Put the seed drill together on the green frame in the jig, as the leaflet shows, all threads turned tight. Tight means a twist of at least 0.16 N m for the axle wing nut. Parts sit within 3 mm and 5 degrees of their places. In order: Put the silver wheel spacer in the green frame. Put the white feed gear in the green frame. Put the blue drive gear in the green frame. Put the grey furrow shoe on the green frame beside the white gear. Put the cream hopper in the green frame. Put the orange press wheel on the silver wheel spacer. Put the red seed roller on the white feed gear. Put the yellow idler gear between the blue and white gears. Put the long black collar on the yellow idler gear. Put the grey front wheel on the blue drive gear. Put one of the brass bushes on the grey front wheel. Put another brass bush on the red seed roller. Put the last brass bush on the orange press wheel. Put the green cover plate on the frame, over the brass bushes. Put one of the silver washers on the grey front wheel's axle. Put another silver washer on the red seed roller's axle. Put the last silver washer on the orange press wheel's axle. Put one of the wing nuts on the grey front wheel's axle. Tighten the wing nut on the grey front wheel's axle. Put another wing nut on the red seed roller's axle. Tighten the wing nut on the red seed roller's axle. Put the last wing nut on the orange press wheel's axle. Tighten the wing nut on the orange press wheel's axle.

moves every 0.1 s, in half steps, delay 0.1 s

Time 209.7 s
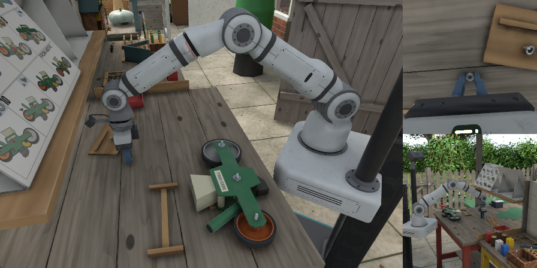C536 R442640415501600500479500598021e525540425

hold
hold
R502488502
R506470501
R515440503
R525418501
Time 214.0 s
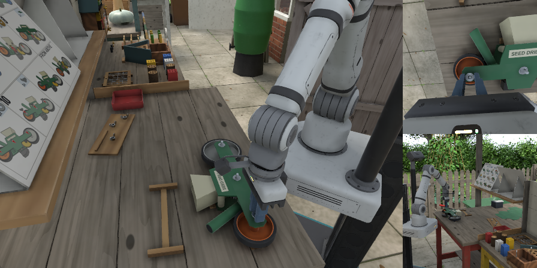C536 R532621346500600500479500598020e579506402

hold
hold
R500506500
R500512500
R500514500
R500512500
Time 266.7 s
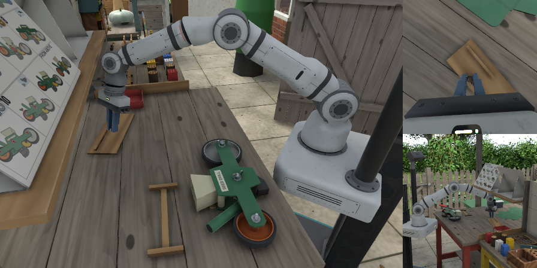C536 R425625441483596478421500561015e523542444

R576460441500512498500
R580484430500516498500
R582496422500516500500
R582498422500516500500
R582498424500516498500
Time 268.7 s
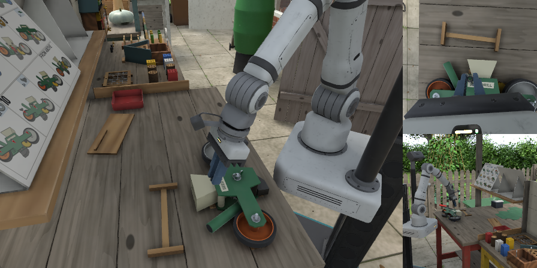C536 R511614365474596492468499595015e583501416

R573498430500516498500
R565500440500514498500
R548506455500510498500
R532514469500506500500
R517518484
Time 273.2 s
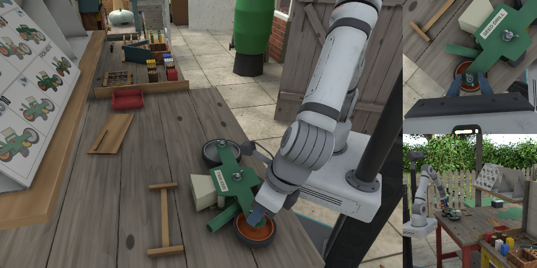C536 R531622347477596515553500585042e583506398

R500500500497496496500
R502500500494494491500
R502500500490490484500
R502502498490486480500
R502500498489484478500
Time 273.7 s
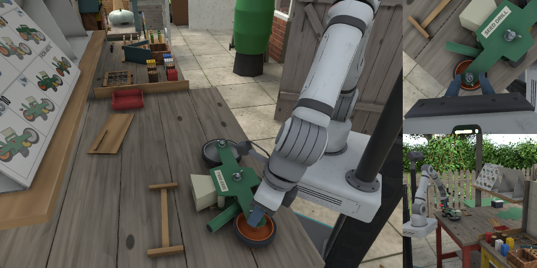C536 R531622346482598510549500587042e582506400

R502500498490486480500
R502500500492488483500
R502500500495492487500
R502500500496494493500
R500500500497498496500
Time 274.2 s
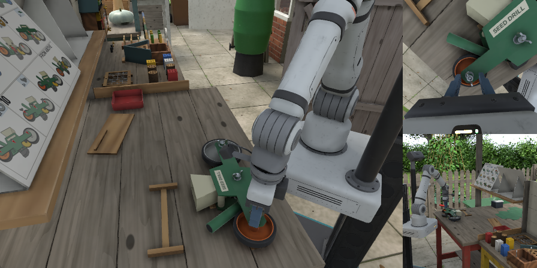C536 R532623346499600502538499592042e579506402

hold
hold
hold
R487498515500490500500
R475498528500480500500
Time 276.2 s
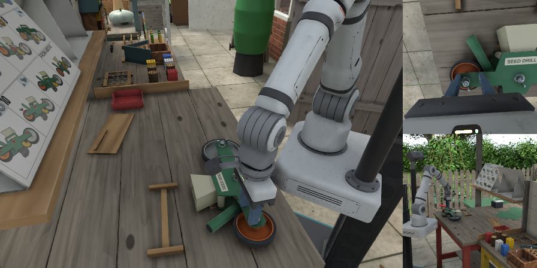C536 R527623348501600501475500597042e576507402

R493498536500478500500
R524500538500478500500
R551500530500478502500
R551500508500476502500
R533500483500476500500
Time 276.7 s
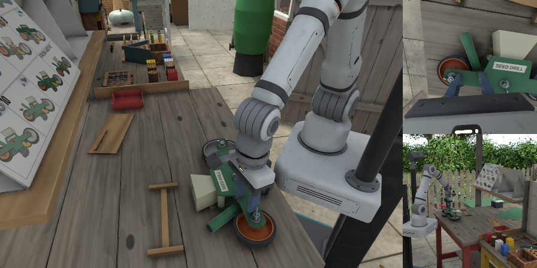C536 R529623357500600500456500590042e579504407

R517500466500478498500
R508500460500478498500
R478500453500476500500
R449502453500476500500
R443502473500478500500
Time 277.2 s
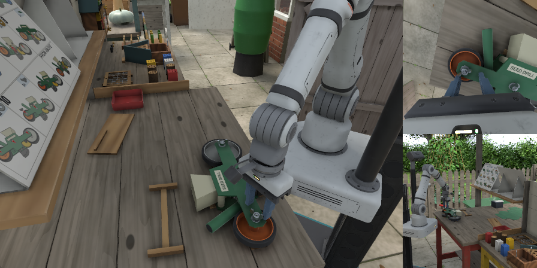C536 R532623349501600501438500578042e579505403

R455500501500478500500
R468498521500478500500
R475498530500478500500
R501500543500478502500
R529500551500476502500
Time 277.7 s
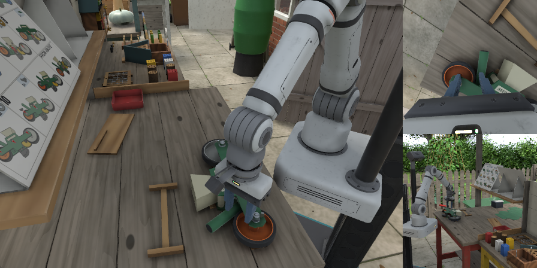C536 R522623349501600501423501564042e573508401

R541500532500476500500
R537500502500478500500
R532502479500478500500
R526500468500476500500
R506500448500476500500
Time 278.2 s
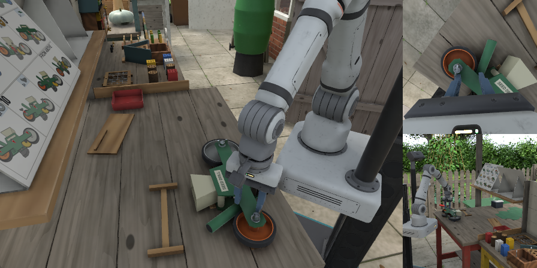C536 R529623353500600500411500546041e579505406

R480500433500478500500
R465502448500478498500
R461502479500478498500
R460498502498478500500
R464498514498478502500
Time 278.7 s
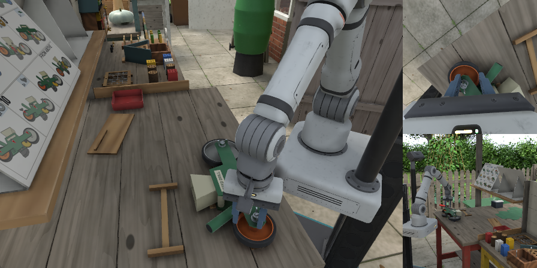C536 R525623342501600501403501526042e574509398

R481500539500476502500
R502500559500476500500
R520500547500478500500
R531500520500478500500
R538500498502476500500
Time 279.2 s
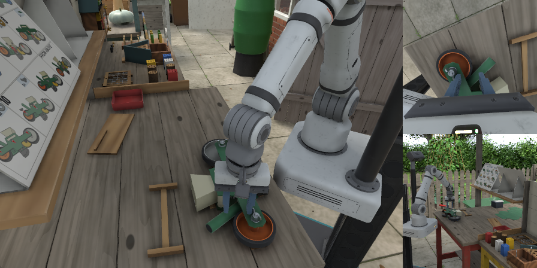C536 R522623351501600500400501505042e574507403

R538500488502478500500
R526500470500486500500
R513500456500492500500
R510500471500484500500
R511500496500472500500
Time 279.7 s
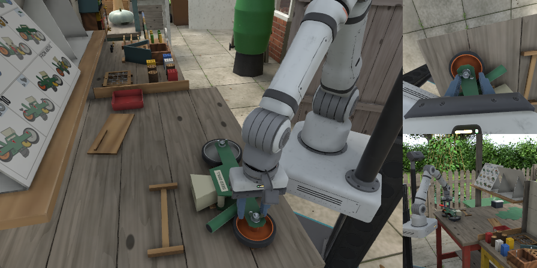C536 R530623348500600501401500490042e577507401

R510500508500464498500
R507502505500466498500
R504502499498478500500
hold
hold
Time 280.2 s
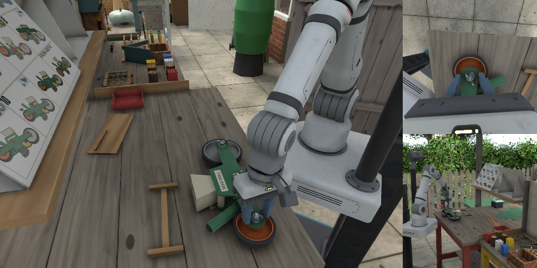C536 R532624346501600501407501464042e578507401

hold
R500500500500500500460
R500500500500500500460
R500500500500500500460
hold
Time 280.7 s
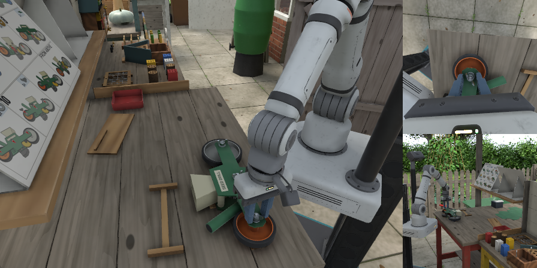C536 R532624346500600500407500463026e578506401

hold
hold
hold
hold
R500500502502530500500
R500500502502562500500
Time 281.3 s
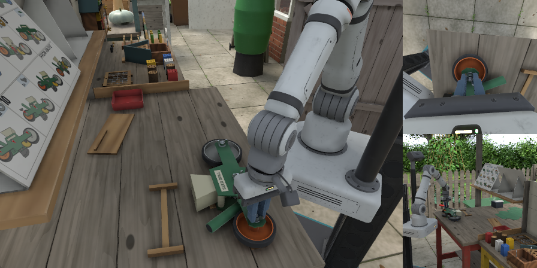C536 R532624346500600500406500465015e578506401

R500500502500586500500
R500500502500602500500
R500500502500612500500
R502500502500614500500
R502500502500614500500
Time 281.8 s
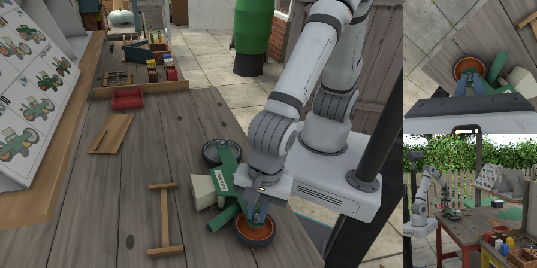C536 R532624346500600500413500550015e578506401

R502500502500610500500
R502500502500596498500
R502500502500580498500
R502500502502564500500
R502500500502550500500
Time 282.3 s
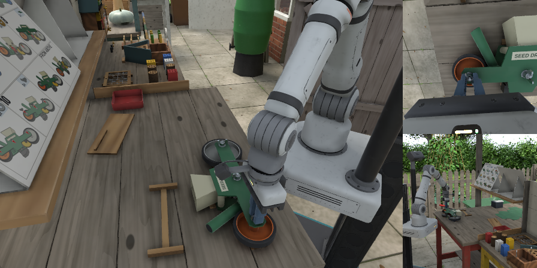C536 R532624346500600500482500598015e578506401

R502500500500530498500
hold
R502500500500508500500
hold
hold
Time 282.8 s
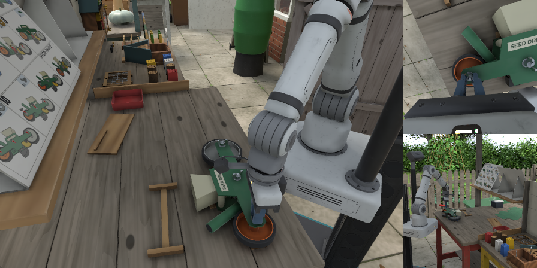C536 R532624346500600501497499600015e578507401

R502500500500506500527
hold
hold
hold
hold
hold
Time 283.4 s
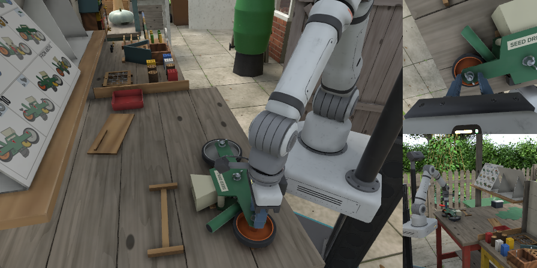C536 R532624346500600501499499600042e578507401

hold
hold
R500484500
R500464502500500500528
R509436502
R517416505
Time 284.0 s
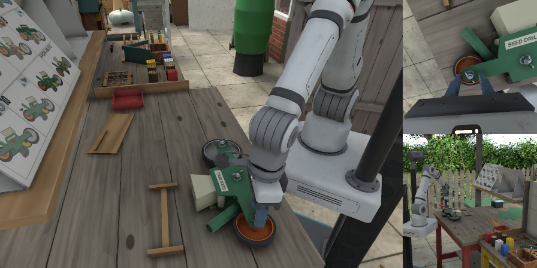C536 R532620346500600501500499600042e580505403

R522410506
R522418506
R517436503
R513454501
R506470501
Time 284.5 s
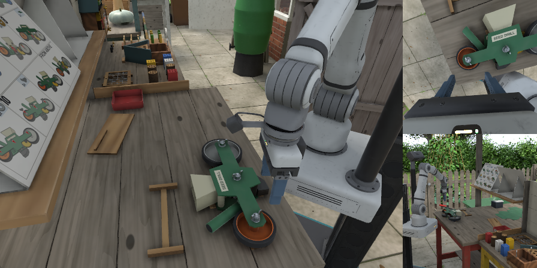C536 R537600347500600501500499600070e589500413

R504482501
hold
hold
hold
hold
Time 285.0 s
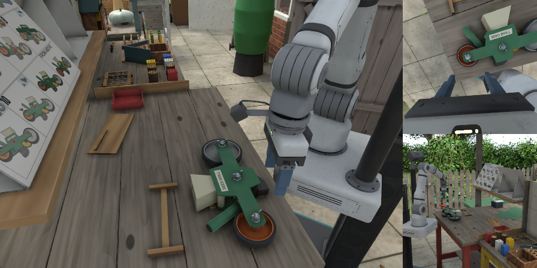C536 R538595347500600501500499600070e590499415

hold
hold
hold
hold
hold
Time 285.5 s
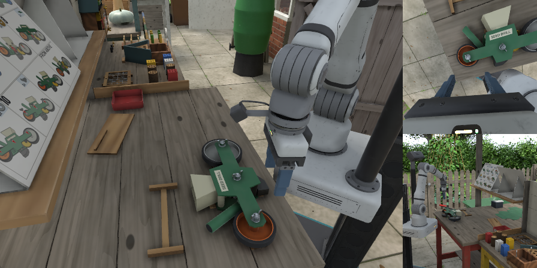C536 R538595347500600501500499600070e590499414

hold
hold
hold
hold
hold
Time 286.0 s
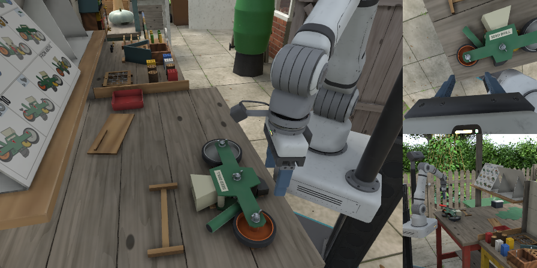C536 R538595347500600501500499600070e590499414

done
